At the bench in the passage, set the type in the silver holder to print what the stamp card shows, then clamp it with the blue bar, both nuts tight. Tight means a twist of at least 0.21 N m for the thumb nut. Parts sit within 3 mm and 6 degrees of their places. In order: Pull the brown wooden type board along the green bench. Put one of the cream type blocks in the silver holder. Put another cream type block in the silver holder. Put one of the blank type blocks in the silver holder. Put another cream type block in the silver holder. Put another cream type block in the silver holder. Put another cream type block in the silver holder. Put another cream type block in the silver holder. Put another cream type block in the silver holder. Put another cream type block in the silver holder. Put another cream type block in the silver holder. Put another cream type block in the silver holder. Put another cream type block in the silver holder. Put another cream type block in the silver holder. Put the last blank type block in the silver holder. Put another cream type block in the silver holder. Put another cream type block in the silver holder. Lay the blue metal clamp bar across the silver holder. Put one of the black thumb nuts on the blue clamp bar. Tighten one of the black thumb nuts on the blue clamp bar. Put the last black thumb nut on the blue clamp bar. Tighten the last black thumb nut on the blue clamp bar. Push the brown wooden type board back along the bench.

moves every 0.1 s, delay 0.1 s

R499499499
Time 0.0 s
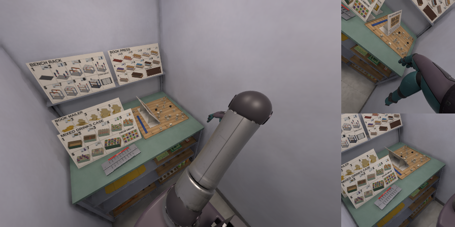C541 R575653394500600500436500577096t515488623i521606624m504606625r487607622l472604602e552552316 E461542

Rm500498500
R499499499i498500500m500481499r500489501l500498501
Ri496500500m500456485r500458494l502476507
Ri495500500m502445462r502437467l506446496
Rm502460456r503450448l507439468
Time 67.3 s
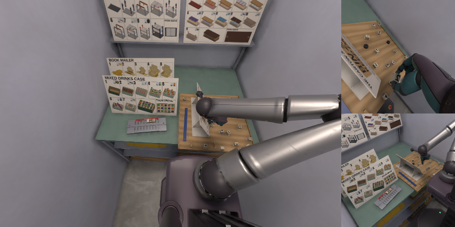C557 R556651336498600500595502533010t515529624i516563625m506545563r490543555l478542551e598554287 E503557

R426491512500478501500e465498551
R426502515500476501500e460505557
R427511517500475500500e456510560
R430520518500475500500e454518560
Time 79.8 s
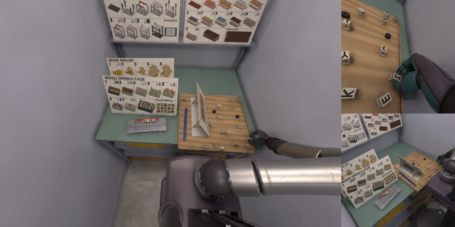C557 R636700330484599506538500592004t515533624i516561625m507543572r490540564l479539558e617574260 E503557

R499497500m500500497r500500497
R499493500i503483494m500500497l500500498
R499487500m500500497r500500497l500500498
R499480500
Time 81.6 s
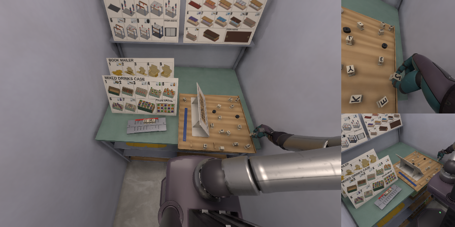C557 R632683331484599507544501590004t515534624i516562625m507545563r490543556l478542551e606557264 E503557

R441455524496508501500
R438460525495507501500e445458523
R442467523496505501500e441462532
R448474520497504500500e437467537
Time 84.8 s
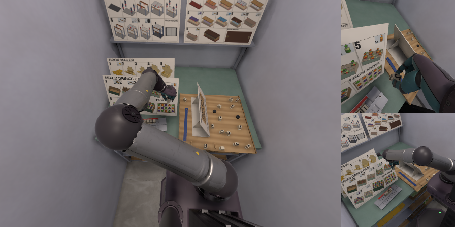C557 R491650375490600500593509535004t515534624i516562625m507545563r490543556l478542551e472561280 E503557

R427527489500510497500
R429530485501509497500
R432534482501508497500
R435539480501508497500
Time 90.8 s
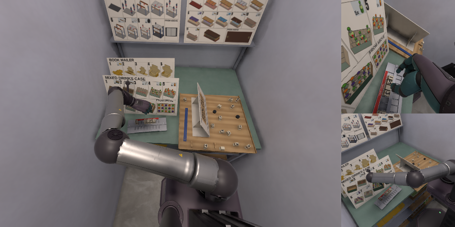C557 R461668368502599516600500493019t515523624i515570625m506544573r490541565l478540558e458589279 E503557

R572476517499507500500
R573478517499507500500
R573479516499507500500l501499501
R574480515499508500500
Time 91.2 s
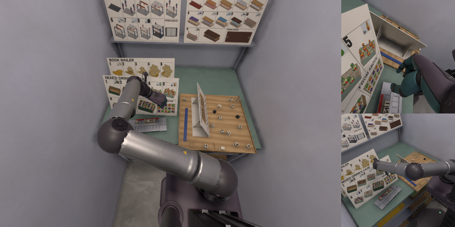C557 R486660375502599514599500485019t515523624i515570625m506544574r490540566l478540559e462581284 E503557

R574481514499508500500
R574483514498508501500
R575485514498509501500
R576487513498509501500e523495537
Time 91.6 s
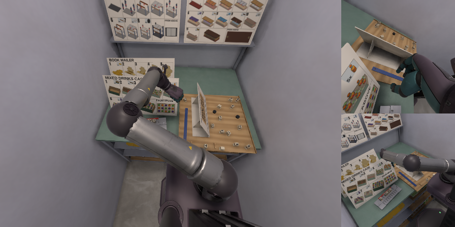C557 R511653380503599512597500475019t515523624i515570625m506544574r490540566l479539560e468575294 E503557

R576491513498510501500
R576496513498510501500
R576502513498510501500
R576509513497510501500
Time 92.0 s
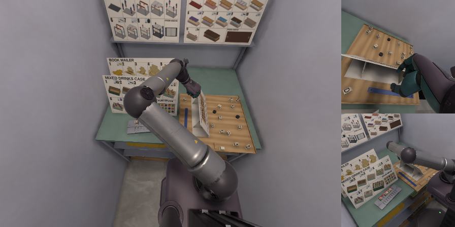C557 R538651386503600509593501464019t515523624i515570625m506544574r490540566l479539560e477573308 E503557

R575515513497510501500
R573522514498510502500
R570528515498509502500
R567534515498509501500
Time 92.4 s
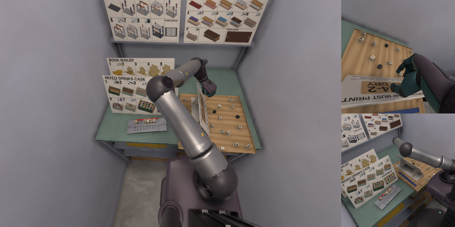C557 R563657391502600505588501453019t515523624i515570625m506544574r490540566l479539560e491577325 E503557

R564539514498509501500e550539541
R560544514498509501500
R553546512499508501500
R544546510499507501500
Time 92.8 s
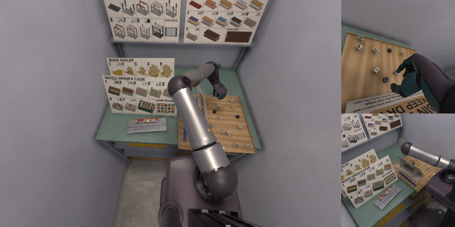C557 R585671396501600501582500443019t515523624i515570625m506544574r490540566l479539560e508590340 E503557

R533543507500506501500
R523538504500504500500
R513530502500503500500
R506520501
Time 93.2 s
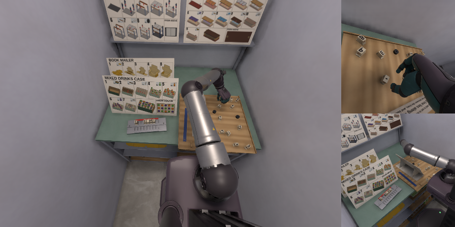C557 R596686399500600500578500438019t515523624i515570625m506544574r490540566l479539560e523603346 E503557

R502512500
hold
hold
hold
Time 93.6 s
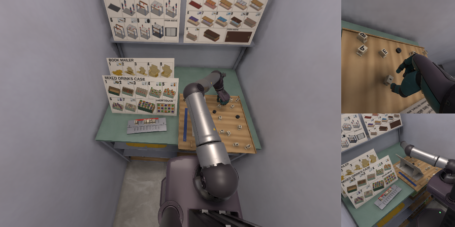C557 R597690400500600500578500437019t515523624i515570625m506544574r490540566l479539560e526607347 E503557

R501507500500501500500
R502516500500502500500
R502523500
R502523500500502500500
R501518499
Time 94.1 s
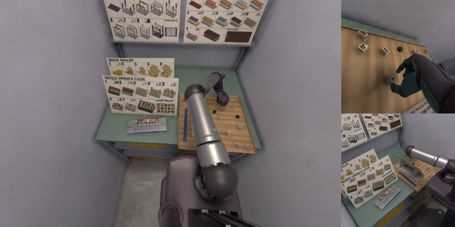C557 R597695400500600500576500436019t515523624i515570625m506544574r490540566l479539560e528610348 E503557

R501513499
R500506499
R500503499
hold
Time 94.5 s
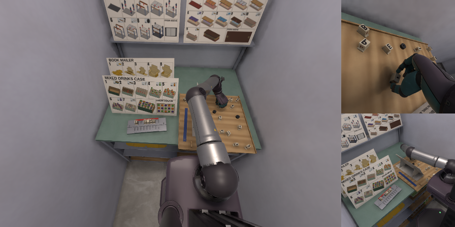C557 R598700400500600500576500435019t515523624i515570625m506544574r490540566l479539560e529614348 E503557

Rt500505500i500494500
Rt500501500i500499500
Rt500507499i500493498m500500499r500500499l500500499
Rt500503500i500495500m500500501r499500500l500501500
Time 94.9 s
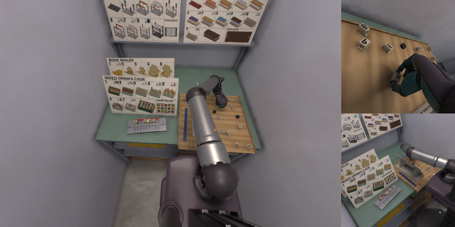C557 R598701400500600500576500435015t515526624i515567625m506544574r490540566l479539560e529614348 E503557

Ri500497500l500501500
Ri500501500m500500501
Rt501508498i501493498m500500498r500501498l500500498
Rt501515496i502486496m500500497r501500497
R500499499t501515495i502485495m500500497l501500497
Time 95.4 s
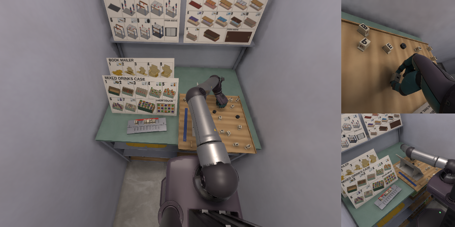C557 R598701400500600500576500435010t515529624i516564625m506544573r490540565l478540558e529614348 E503557

R500495499t501517495i502484495m500500497r500500497
R500490499m500500497r500500497l501501498
R500483499m500500497r500500497l500500498
R501478499m500500497r500500497l500500498
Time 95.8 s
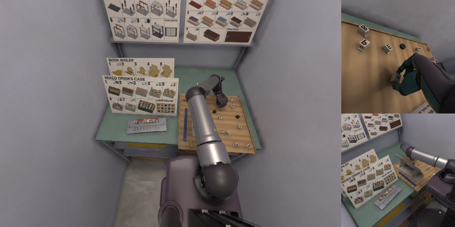C557 R597699400500600500576500435009t515530624i515563625m507544570r490540561l479540555e529613348 E503557

R501475499
R501478498i503484494m500500497r500501497l500501498
R500485498
Rm500500497l500501498
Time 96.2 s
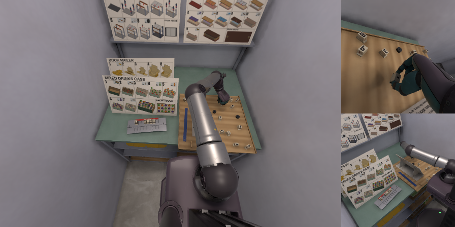C557 R598691400500600500576500435009t515530624i516563625m507544566r490541558l479541553e528608348 E503557

R500497499i502484495m500500497r499501499
hold
hold
R500494499500497500500m500501499r500501499l500501499e495499499
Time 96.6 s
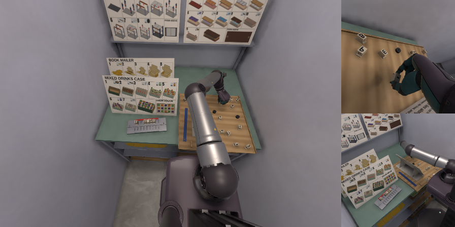C557 R598690400500600500576500435009t515530624i515563625m507544563r490541557l478541552e527607348 E503557

R498487499500493500500e488494498
R492475498501487500500
R484465497501481500500
R472454494500475500500
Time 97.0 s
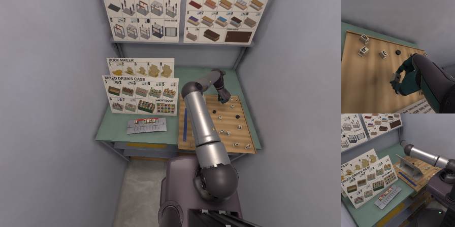C557 R596685400500600500582500443010t515530624i515563625m507545562r490542556l478542551e523604347 E503557

R460448492499470500500
R450447491499467500500
R445449489500467500500
R441454488500467500500
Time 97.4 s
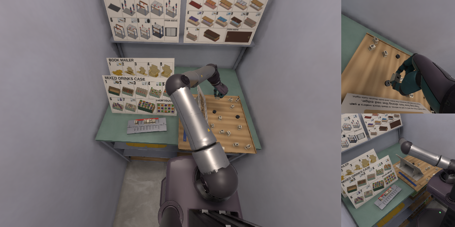C557 R582667398499600500597500476010t515530624i515563625m507545562r490542556l478542551e506586338 E503557

R439457487499466501500
R437462487499465501500
R436467486499464501500
R435476484499463500500
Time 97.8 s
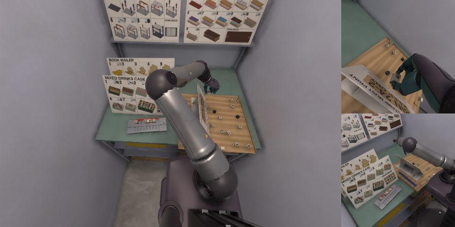C557 R560652393499600499598501517010t515530624i515563625m507545562r490542556l478542551e493567319 E503557

R434485482498462500500
R434498481498462501500
R433508480498463501500
R433518479498466501500
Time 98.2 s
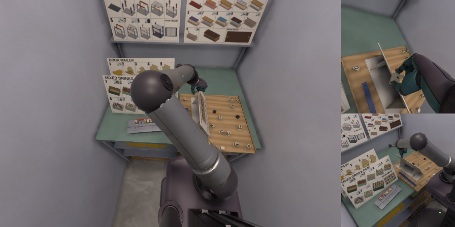C557 R537648387500600497580502559010t515530624i515563625m507545562r490542556l478542551e489553300 E503557

R432524479498469501500
R432528480498474501500
R432529480498478502500
R432530481498481502500
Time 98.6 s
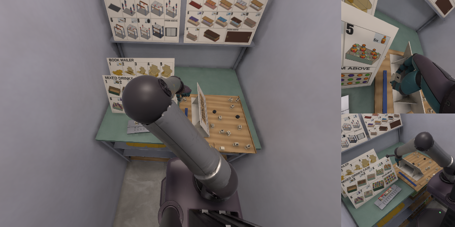C557 R513657380501600494554504584010t515530624i515563625m507545562r490542556l478542551e488549291 E503557

R431529481498483502500
R431528482498484501500
R430528482498485501500
R430528482498486501500
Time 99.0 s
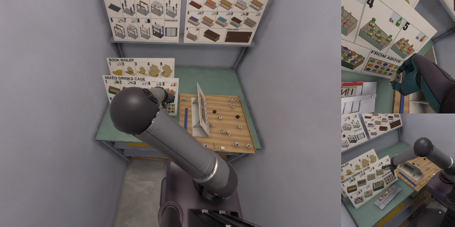C557 R488667374501600492535507594010t515530624i515563625m507545562r490542556l478542551e481553287 E503557

R430528482498487501500
R431527483498487501500
R433527484498486501500
R438526485499486501500
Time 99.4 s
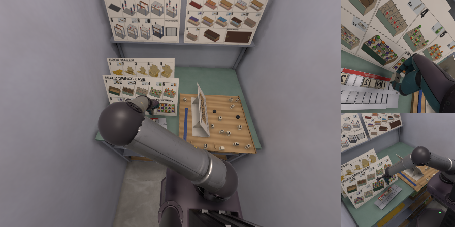C557 R463677368502599489519510598010t515530624i515563625m507545562r490542556l478542551e473560283 E503557

R445524486499487500500
R455521488499488500500
R465517491499489500500
R479513495499490501500
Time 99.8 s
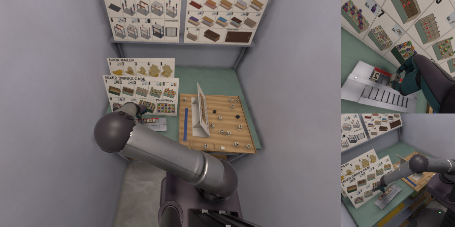C557 R445686363505599488503512599010t515530624i515563625m507545562r490542556l478542551e467569282 E503557

R489508497500492501500
R496504499
hold
hold
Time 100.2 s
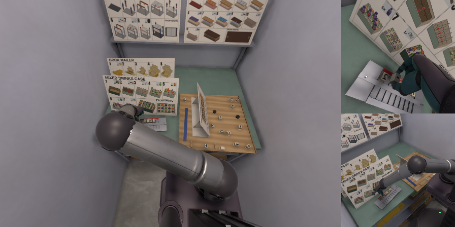C557 R440689362505599488494512599010t515530624i515563625m507545562r490542556l478542551e466571284 E503557

hold
hold
R502506498500499502500
R503514498499499503500
R503518498499499503500
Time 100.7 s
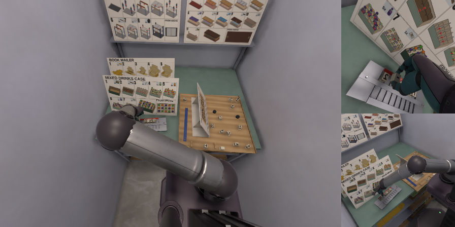C557 R440690362504599488494512599010t515530624i515563625m507545562r490542556l478542551e466571284 E503557

R502516499
R501511499
R501508499
R501506499
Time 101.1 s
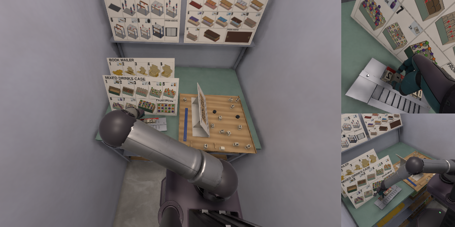C557 R440696362502599487493513599010t515530624i515563625m507545562r490542556l478542551e466574287 E503557

R501504499
R500502500
R500501501501500500500
R501501500503500500500
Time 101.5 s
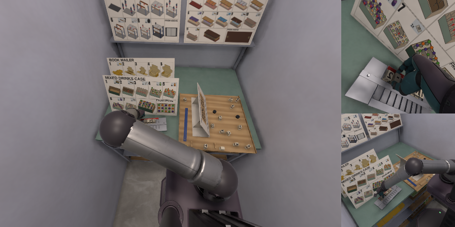C557 R440698362502599487493513599010t515530624i515563625m507545562r490542556l478542551e465576288 E503557

R501502498506500500500
R502502496509500501500
R501502495510500501500
R501501496509500501500
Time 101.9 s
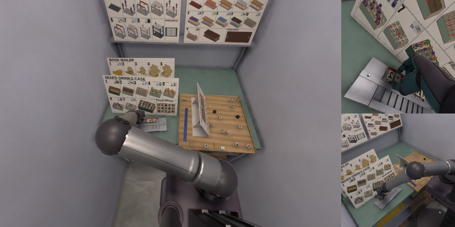C557 R440699362502600495493506600010t515530624i515563625m507545562r490542556l478542551e462578283 E503557

R501500497506500501500
hold
hold
hold
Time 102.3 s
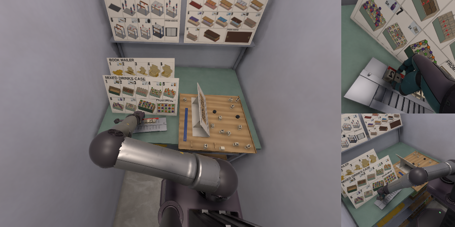C557 R440699362501600501493499600010t515530624i515563625m507545562r490542556l478542551e459582276 E503557

R501500499t501512497i502487496r500501500
Rt501504499i501496499
Rt500499500i500501500r500499500
Rt500497500i500503500r500499500
Rt500498500
hold
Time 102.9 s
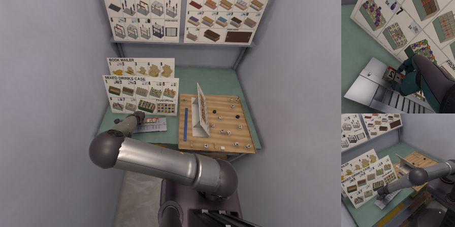C557 R440699361501600501493499600014t515527624i515566625m507545562r490542556l478542551e459582276 E503557

R501498499i500501500m500499502r500500502l500499501
R501493499t500499500i500501500m500499507l500499503
R501486499500499500500t500497500i500504500m500498507r500499506l500498503
R502477497500494500500m500499507r500499504l501498506
R505471494500487500500m499500505l501499503
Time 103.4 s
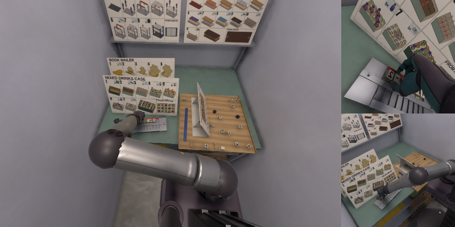C557 R440697361501600501492499600015t515526624i515568625m507543568r490541559l478541553e460581275 E503557

R515471481501476499500m499501504r500500502l500500503
R525475467501467499500m500500502r500500502l500500502
R536483452502463499500m500500502r500500502
R542490444501462500500r500500502
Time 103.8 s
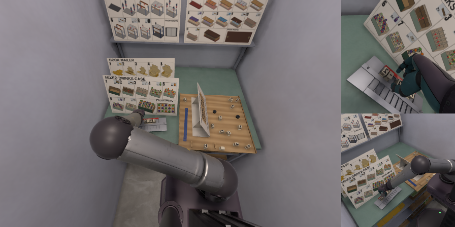C557 R444688356501600502469498595018t515524624i515571625m506543573r490541563l478540557e468566279 E503557

R547497439501464500500r500500502l501500501
R551500439501465501500r500500502
R555503441501466501500
R558505444500466500500e510500522
